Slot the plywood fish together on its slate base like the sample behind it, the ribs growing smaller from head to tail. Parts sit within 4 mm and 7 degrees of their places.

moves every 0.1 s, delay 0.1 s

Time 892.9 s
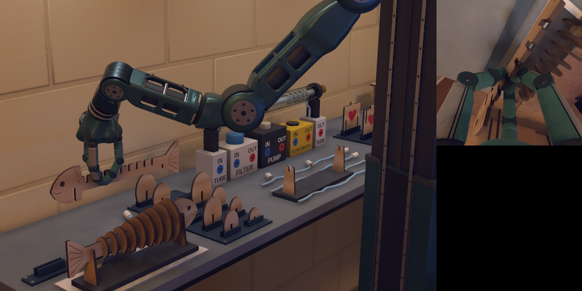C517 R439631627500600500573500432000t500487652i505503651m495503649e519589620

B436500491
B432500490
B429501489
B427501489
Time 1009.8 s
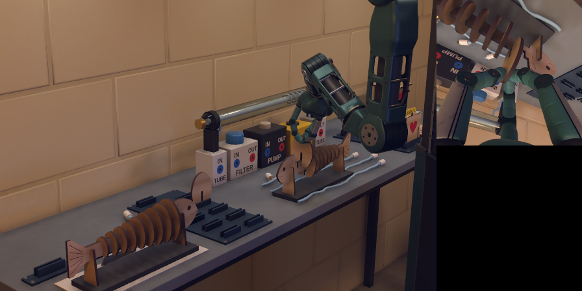C517 R558637725472593524434499425000t500487651i505503651m495503650e595611648

R500507500
R500507500
R500507499
R500507500
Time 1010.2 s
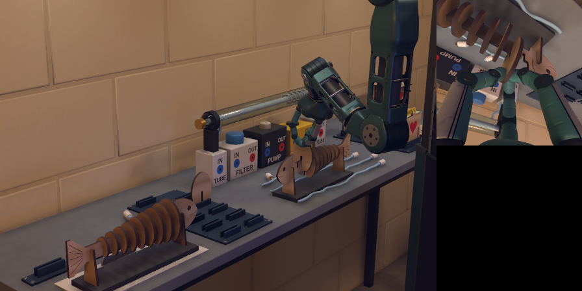C517 R558640725472593524434499425000t500487651i505503651m495503650e596611648

R500507500
R500507500
R500507499
R500507500
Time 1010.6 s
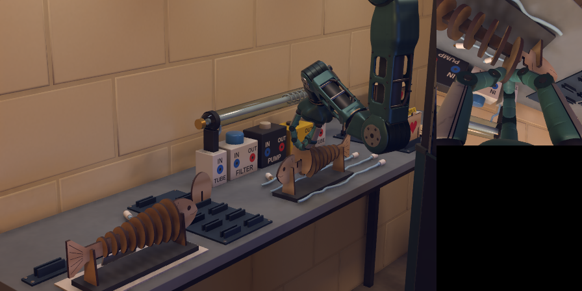C517 R557642725472593524434499425000t500487651i505503651m495503650e596611647

R500507500
R500506500
hold
hold
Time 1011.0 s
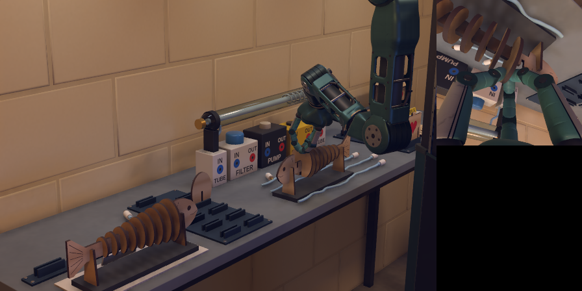C517 R557644725472593524434499425000t500487651i505503651m495503650e597611646

hold
Rt500517491i480489485m519489486
R500500500t500501500i499500500m501500500
Rt500499500i501500500m499500500
R500500500t500499500i501501500m499501500
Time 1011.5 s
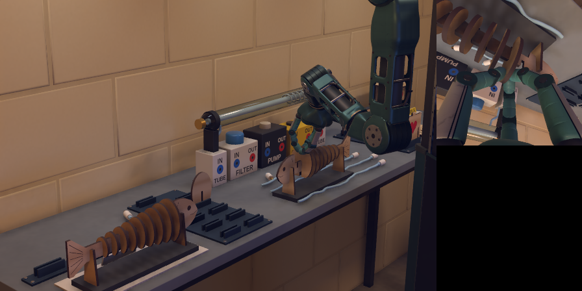C517 R558644725472593524434499425002t500486652i506503651m494503651e597611646

R500499500t500499499i501501499m499501499
R500496500t500498499i502501499m498501499
R500491500
R500486500
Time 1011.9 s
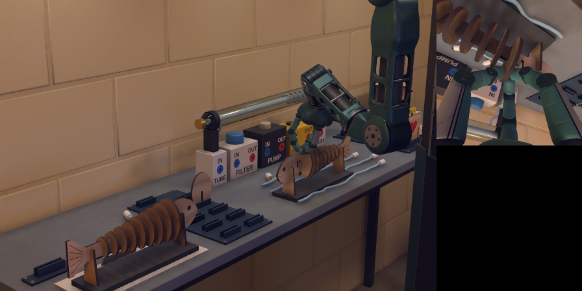C517 R558644725472593524434499425008t500483652i508505651m492505650e597611646

R500486500i502501501m497501501
R499489499t500501500i505503501m496502501
R496495495t500501501m495503502
R494499492i504502501
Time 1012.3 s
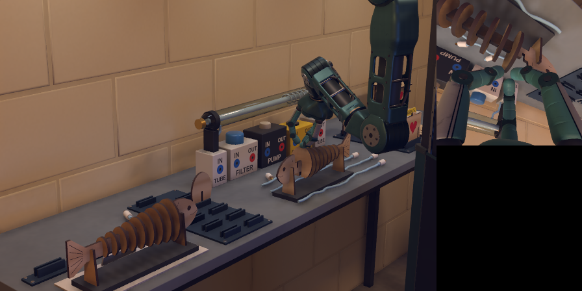C517 R558639725472593524434499425012t500482652i510506651m489506651e596611648

R495505493
R498509496
R500510498
R501510499
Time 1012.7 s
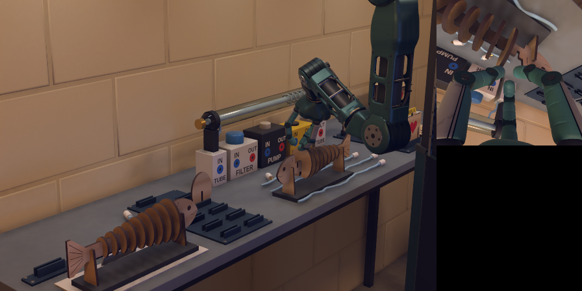C517 R556640723472593524434500425016t500484652i514508652m486508652e597611647

R500509500
R500508500t500498501
hold
Rt500496502
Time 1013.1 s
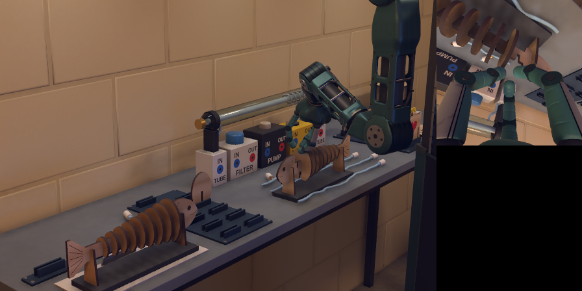C517 R556642723472593525434500425014t500486651i514508652m486508652e597611646

R499507498t500495502
Rt500494503
R499505498t500491503i503502500m497502500
R497497498
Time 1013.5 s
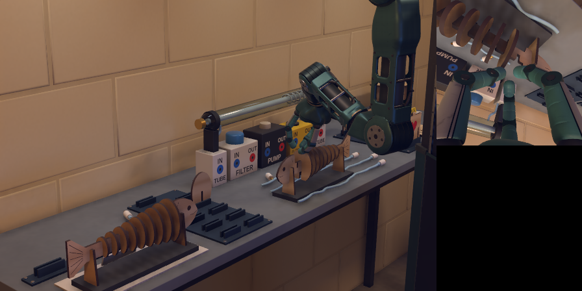C517 R556642723472593525434501425015t500485651i514508652m486508652e597611645

R493488497498498500500t500491503
R481487494499491500500t500495502
R471493489500485500500t500502500
R469499487500482500500t500504499
